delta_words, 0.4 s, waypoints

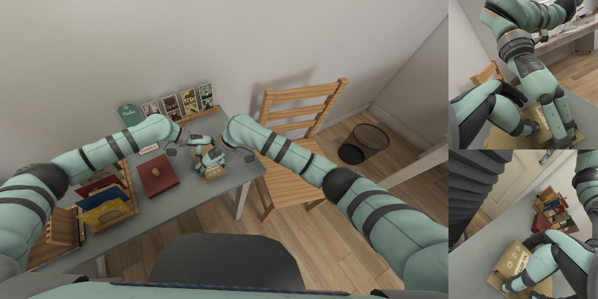R -43 567 289, -2 100 5, -93 0 -38, 70, tips 13 -2 105, 18 81 106, 4 81 106. L -46 547 324, 33 88 -34, -88 15 -46, 40, tips 13 -13 104, 18 -66 106, 4 -65 106. Base. Head 2 52. Camera 583, 0 84 55, 100 0 0

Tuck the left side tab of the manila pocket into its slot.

R left 1 down 1 near 1 tipaway 0 close 3t502503500i500500500m500500500 L right 1 down 2 tipaway 0 close 1t494498500i500500500m499500500 B500500500 E500499
